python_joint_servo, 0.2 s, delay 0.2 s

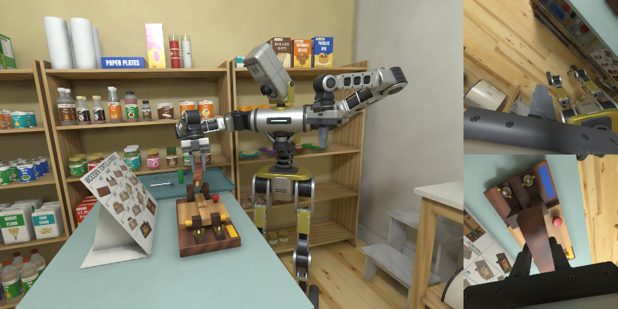R joints 73 59 -60 106 86 -95 20, 457 -263 193, 14 14 -98, -41 91 7, 32. L joints 135 48 -118 113 -60 87 28, 380 200 288, 0 0 -100, -48 -88 0, 0. Torso joints 462. Base. Camera 1285 192 439, -92 -35 -20, -34 94 -4
right.servo_j([1.276, 1.031, -1.055, 1.842, 1.498, -1.661, 0.342])
right.gripper.move(0.032)
left.servo_j([2.363, 0.835, -2.051, 1.964, -1.054, 1.519, 0.488])
left.gripper.move(0.000)
torso.move(0.462)
base.move(0.000, 0.000, 0.000)

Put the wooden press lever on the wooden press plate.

right.servo_j([1.211, 0.912, -1.100, 1.721, 1.384, -1.521, 0.005])
right.gripper.move(0.000)
